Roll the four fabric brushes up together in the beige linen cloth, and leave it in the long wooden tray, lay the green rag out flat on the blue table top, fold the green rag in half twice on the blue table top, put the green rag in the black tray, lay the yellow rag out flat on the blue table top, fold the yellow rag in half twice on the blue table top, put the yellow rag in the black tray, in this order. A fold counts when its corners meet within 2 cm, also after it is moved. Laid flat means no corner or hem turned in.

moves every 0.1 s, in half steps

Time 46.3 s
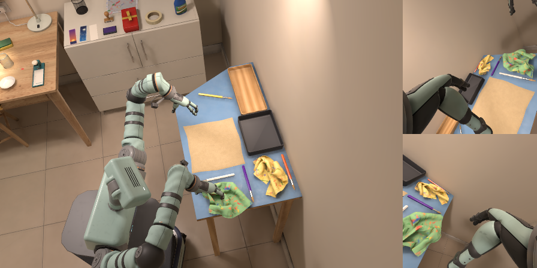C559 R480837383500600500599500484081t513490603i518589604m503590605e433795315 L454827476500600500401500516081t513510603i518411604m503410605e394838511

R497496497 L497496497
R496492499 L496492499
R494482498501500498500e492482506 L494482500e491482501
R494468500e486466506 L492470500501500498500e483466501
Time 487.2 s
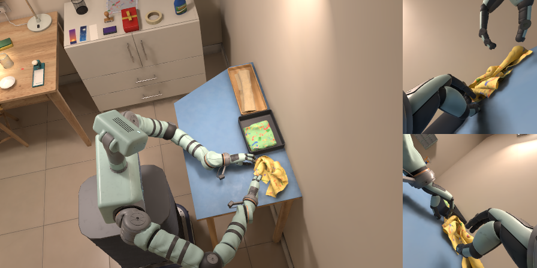C559 R530888415526580555534440572035t513516604i518563605m504563605e478838316 L527900447569572506429569487013t513473604i518448605m503448605e425890492

hold
Lt500501500
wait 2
L499496502t500505500i500496500m500496500
L501494503t500506500
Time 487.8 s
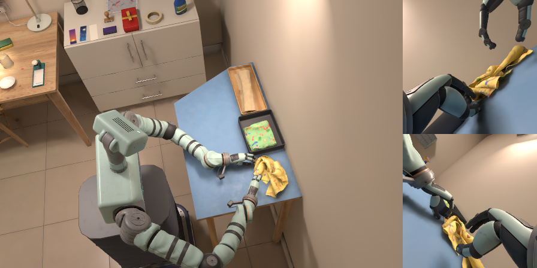C559 R530888415526580554535440572035t513516604i518563605m504563605e477841316 L527900448569572506429569487013t513473604i518448605m503448605e425890493

L503494505501498498500t500506500
L504494508501496498500t499505500
L507496511500496500500t499504501
L512498510500496500500
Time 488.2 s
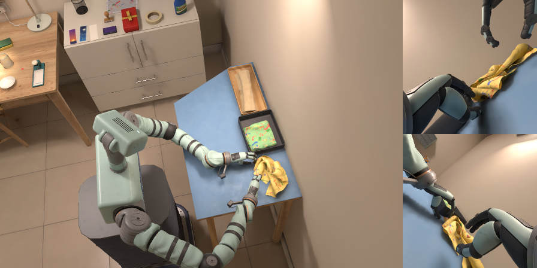C559 R530888415526580554535440572035t513516604i518563605m504563605e477841316 L528899449569572507430570486021t513478604i518444605m503444605e425889492

L514498509500496500500
L515498505500496500500
L516498501
L515498500t499503500
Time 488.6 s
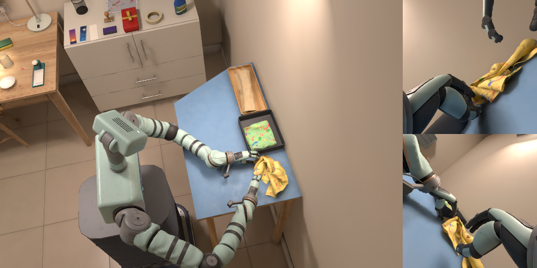C559 R530888415526580554535440572035t513516604i518563605m504563605e477841316 L532899450569572509430569484022t513478604i518444605m503444605e428889490

L511498499
L506498500t499502500
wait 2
Lt500502501
hold
Lt500499501i500503500m500503500
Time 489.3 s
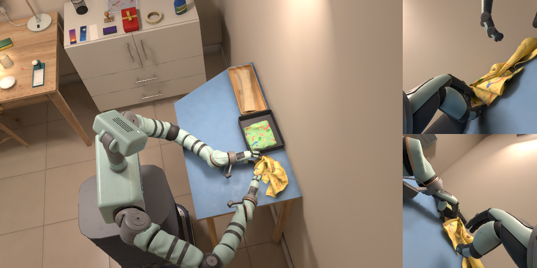C559 R530888415526580554535440572035t513516604i518563605m504563605e477841316 L534899450569572509430569484022t512478604i518444605m503444605e429888490

L500498500t500495500i500505500m500505500
L502498501t500495500i500505500
Lt500494500i500505500m500505500
L498496499t500495500i500505500m500505500
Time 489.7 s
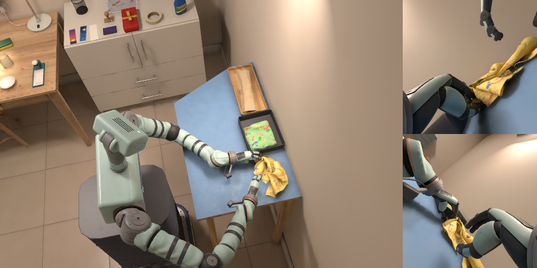C559 R530889415526580554535440572035t513516604i518563605m504563605e477841316 L534899450569572509430569484012t512473605i518449605m503449605e429888490

L498498499t500495500i500505500m500505500
Lt500494500i500506500m500505500
L498498499t500494500i500506500m500506500
Lt500494500i500506500m500506500
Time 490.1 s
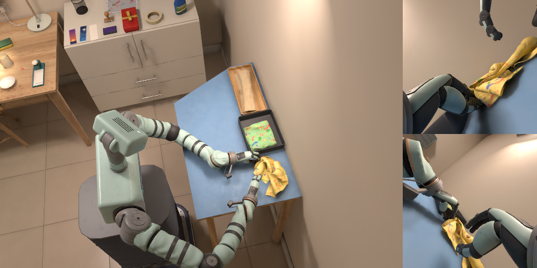C559 R530888415526580554535440572035t513516604i518563605m504563605e477841316 L534899450569572509430570484000t512467605i518455606m503455606e429888489

L498500499t500494499i500507498m500506499
L496500501t500492499m500506500
Lt501492498i499506498m501502499
Lt502488496i499509497m501503498
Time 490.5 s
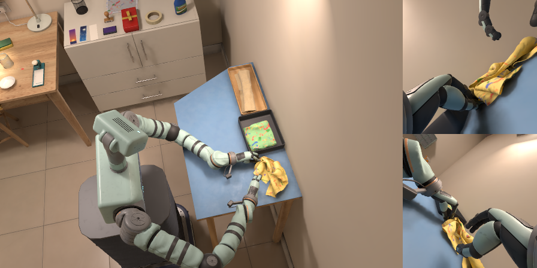C559 R530888415526580554535440572035t513516604i518563605m504563605e477841316 L534900450569572509430570484000t512467606i519456606m503459606e429888489

L498498499t502483495i498512496m501505497
hold
hold
hold
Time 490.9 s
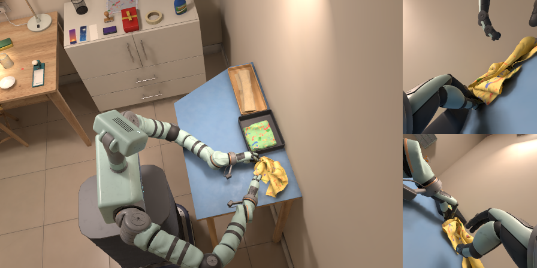C559 R530888415526580554535440572035t513516604i518563605m504563605e477841316 L534900450569572509430570484000t511466606i518456606m503459606e429888489

R493494496 L496488501e507494504
R492492487 L493478502499500502500e506494506
R490490480 L491470501499500504500e505494504
R488488477 L490466499499500504500e505494504
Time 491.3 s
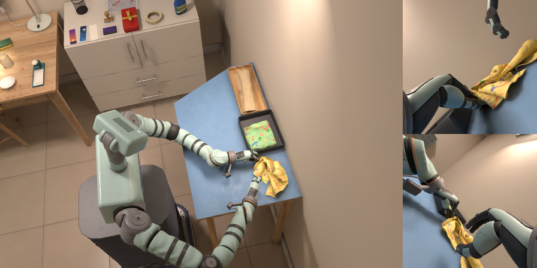C559 R529888412526580554535440572035t513516604i518563605m504563605e476839314 L533896450568573509429568483000t511466606i518455606m503459606e430887490

R487488475 L488462498499500504500e507492504
R487488473 L488460498498502506500
R487488473 L490460499500504506500
R485488474 L490460499500504508500
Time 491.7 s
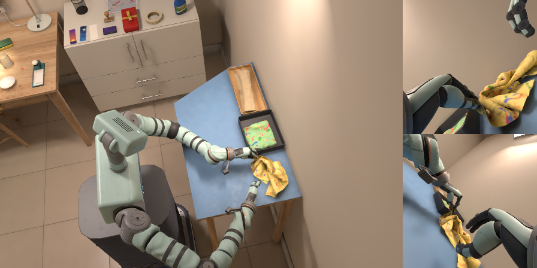C559 R527885406526580555535439572035t513516604i518563605m504563605e474834309 L531888449565576508426565484000t511466606i518455606m503459606e431886492

R485488474 L489460501500504508500
R483488474 L487460500500504506500
R483488474 L488460498500504506500
R485490474 L488460498501504509500e518486503
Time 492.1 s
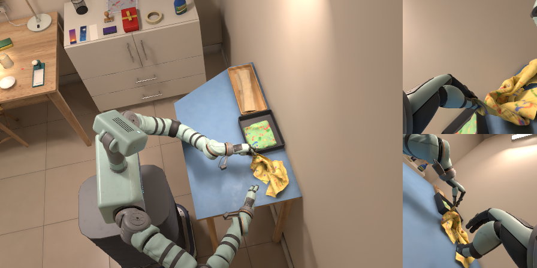C559 R525884400526580554535440572035t513516604i518563605m504563605e471830304 L529880449561579505422561487000t511466606i518455606m503459606e433884493

R485490474 L488462498501504509500e518484503
R485490474 L488462498502504507500e516486501
R482490478 L487464500502502507500
R483490480 L487468500502502507500
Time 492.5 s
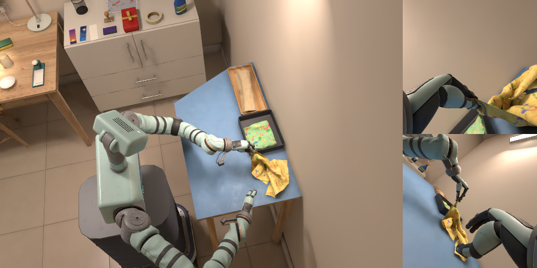C559 R522882394526580554535440572035t513516604i518563605m504563605e468827300 L526873448556583505418556490000t511466606i518455606m503459606e436881493

R488492484 L492472500503504505500
R491494489 L494480500503502505500
R493496496 L496488501
hold
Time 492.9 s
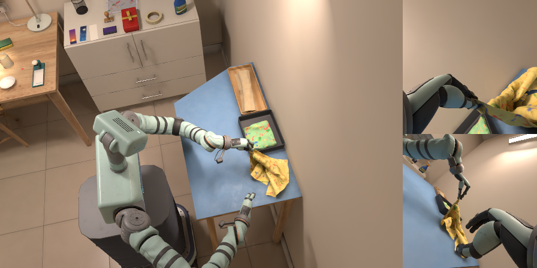C559 R520881391526580554535440572035t513516604i518563605m504563605e466825298 L525869448553585505416553492000t511466606i518455606m503459606e438880492

hold
hold
hold
L496484501500502500500
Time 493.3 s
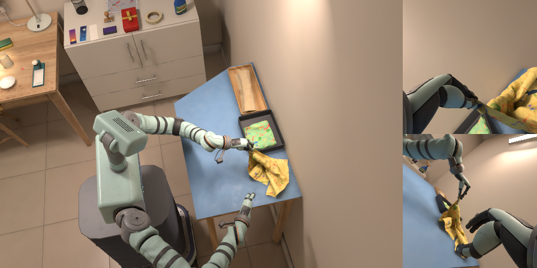C559 R520881391526580554535440572035t513516604i518563605m504563605e466825298 L525869448553585506416553492000t511466606i518455606m503459606e438880492

L492472500499504502500
L490462499499504504500
L490454499499504504500e520480498
L489448496501506504500
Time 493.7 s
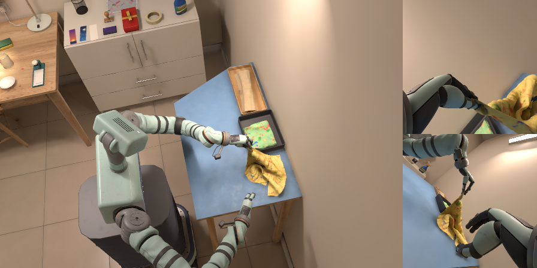C559 R520881391526580554535440572035t513516604i518563605m504563605e466825298 L523860447551586503414551495000t511466606i518455606m503459606e441877491

L489446496500506506500
L491446495498504506500
L491446495499504504500
L491446495501504504500
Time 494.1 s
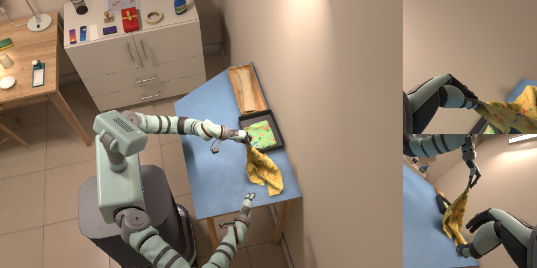C559 R520881391526580554535440572035t513516604i518563605m504563605e466825298 L522850446547588501412547497000t511466606i518455606m503459606e446873488

L491444495501504504500
L492446493501504504500e527466487
L494446494501504504500
L494444494499502504500
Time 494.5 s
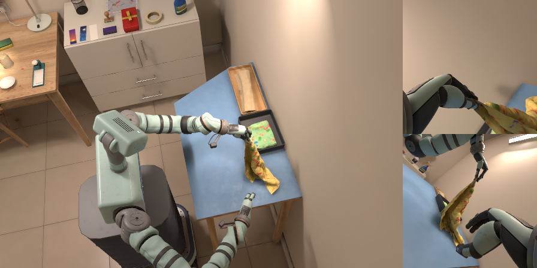C559 R520881391526580554535440572035t513516604i518563605m504563605e466825298 L521839445544590500410544500000t511466606i518456606m503459606e452865484

L494446492499502504500
L494450492
L495456494501502503500
L495464496501502503500
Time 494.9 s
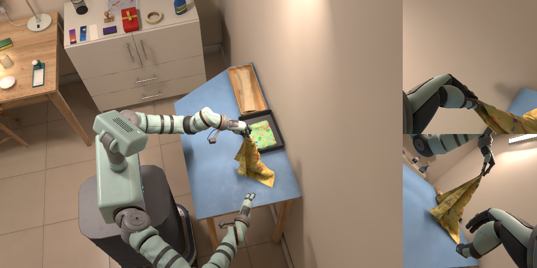C559 R520881391526580554535440572035t513516604i518563605m504563605e466825298 L520828443541591500409541502000t511466606i518456606m503459606e457858479

L495472496499502502500
L496484499
hold
hold
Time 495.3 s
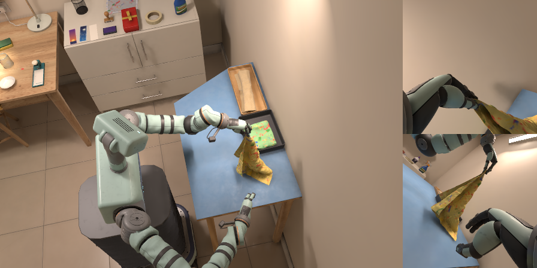C559 R520881391526580554535440572035t513516604i518563605m504563605e466825298 L520825442541591499409541503000t511466606i518456606m503459606e459856477

hold
hold
hold
hold
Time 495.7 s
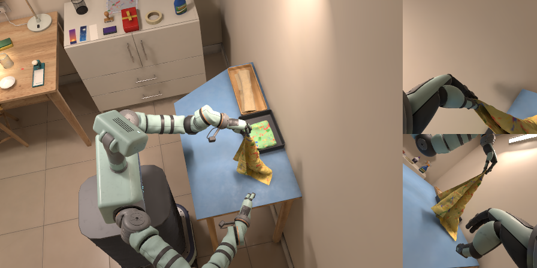C559 R520881391526580554535440572035t513516604i518563605m504563605e466825298 L520825442541591499409541502000t511466606i518456606m503459606e459856478

hold
hold
hold
hold
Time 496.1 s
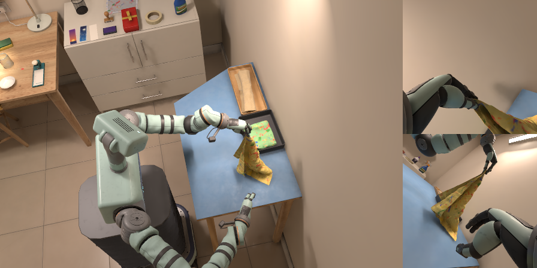C559 R520881391526580554535440572035t513516604i518563605m504563605e466825298 L520825442541591499409541502000t511466606i518456606m503459606e459856478

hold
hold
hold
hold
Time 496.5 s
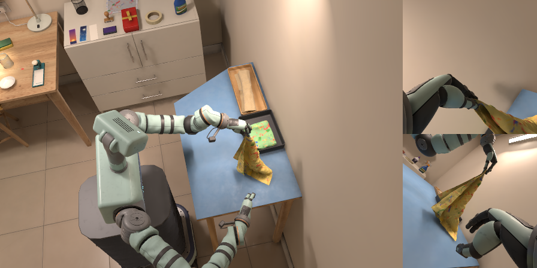C559 R520881391526580554535440572035t513516604i518563605m504563605e466825298 L520825442541591499409541502000t511466606i518456606m503459606e459856478

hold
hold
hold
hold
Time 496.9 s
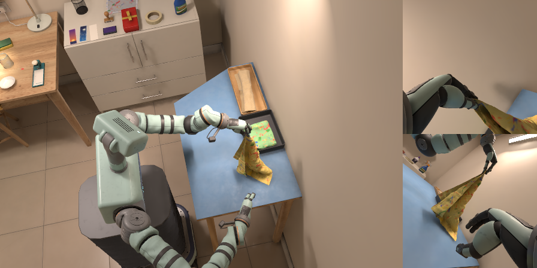C559 R520881391526580554535440572035t513516604i518563605m504563605e466825298 L520825442541591499409541502000t511466606i518456606m503459606e459856478

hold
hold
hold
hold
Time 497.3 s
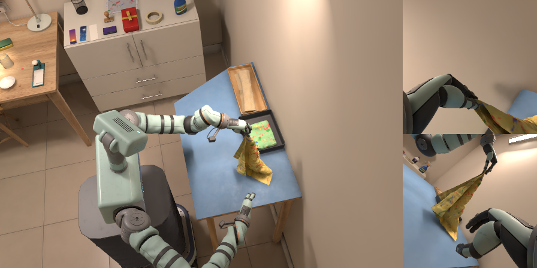C559 R520881391526580554535440572035t513516604i518563605m504563605e466825298 L520825442541591499409541502000t511466606i518456606m503459606e459856478

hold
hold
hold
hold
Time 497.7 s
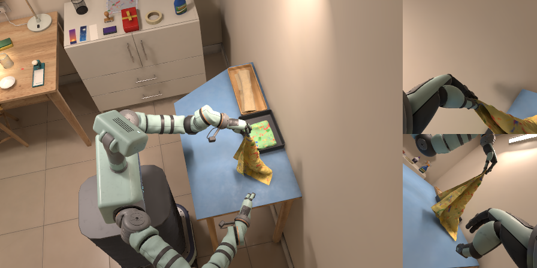C559 R520881391526580554535440572035t513516604i518563605m504563605e466825298 L520825442541591499409541502000t511466606i518456606m503459606e459856478

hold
R499494504500498506500t500502500i500499500m500499500 L497494503
R501492504502496515500t500503500i500498500 L497492503
R501492504502494520500t500508499i500495499m500498500 L497490503
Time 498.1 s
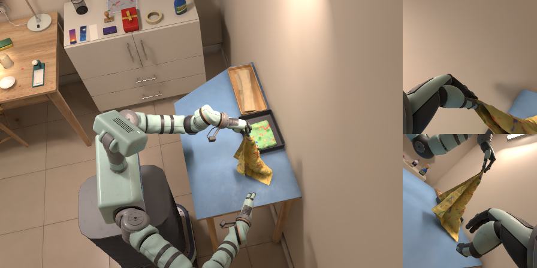C559 R521881391519581556538442572032t513517604i518562605m504563605e467821300 L520824442541591499409541502000t511466606i518456606m503459606e459855478

R503490505503494524500t500502500i500499500m499500500 L497488501
R503488505504494528500t500499500m500499500 L497488501
R503490505504494528500 L497488501
R505490506504494528500 L497486501500502500500
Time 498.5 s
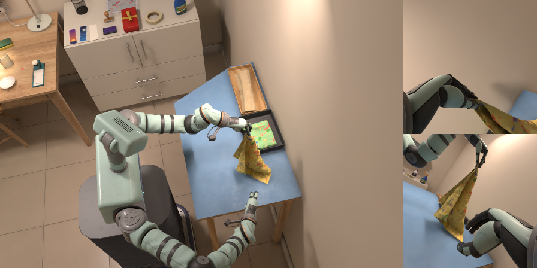C559 R521879392502581559545447572030t513519604i518561605m503562605e472813307 L520823442541591499409541503000t511466606i518456606m503459606e459854477

R504490508506496529500 L497486501
R504492508508496530500 L497488501
R504492508508496530500 L496488501
R502494507508498530500 L496486501
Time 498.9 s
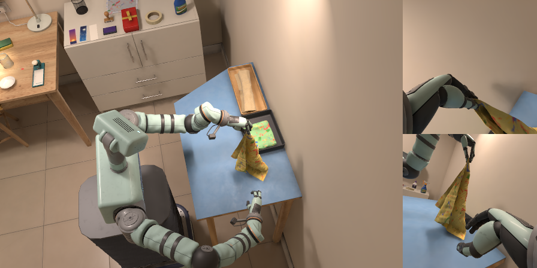C559 R522878394479575563555456571031t513518604i518561605m504561605e476810315 L520820442540591499409540503000t511466606i518456606m503459606e460852476

R501494509508498528500e518516524 L497486501
R503496509508498528500e514524517 L497486501
R504498508510498528500e514528517 L498486499500502500500
R502500507510500528500 L498486499
